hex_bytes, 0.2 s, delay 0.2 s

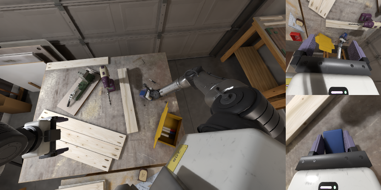R 4 925 375, -69 67 28, 38 0 92, 54. L -296 428 12, 9 99 13, -18 -11 98, 94. Base. Head -52 69. Camera 1818, 0 93 36, 100 0 0

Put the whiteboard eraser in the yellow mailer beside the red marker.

8B580574C8008008007DC800800800800800800000800800800800800
